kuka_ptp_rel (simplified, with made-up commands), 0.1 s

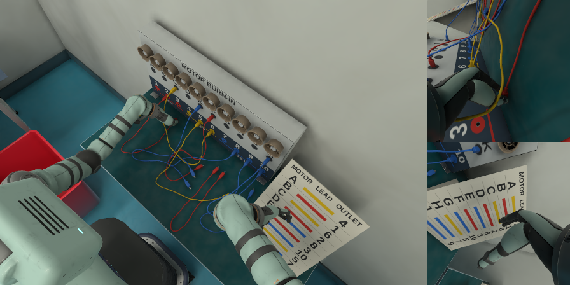R joints 126 73 -114 128 -151 111 -140, 459 -298 285, -10 -56 -82, 98 -18 0, 81, tips 13 -10 103, 18 89 104, 3 90 105. L joints 37 21 12 67 79 -83 -83, 624 295 13, 57 7 -82, -12 99 0, 2, tips 12 -29 105, 13 -49 107, 5 -36 59. Torso joints 227. Base. Camera 230 -235 1075, 36 27 -89, 66 -75 4

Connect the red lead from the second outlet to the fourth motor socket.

R: PTP_REL {A1 0.08, A2 0.07, A3 0.00, A4 0.04, A5 0.02, A6 0.03, A7 -0.06}
L: PTP_REL {A1 0.46, A2 -0.53, A3 0.66, A4 1.79, A5 -0.53, A6 -2.02, A7 2.30}
L: GRIP(0.0)
L: SET_index({index_x -0.2, index_y -1.1, index_z 1.1})
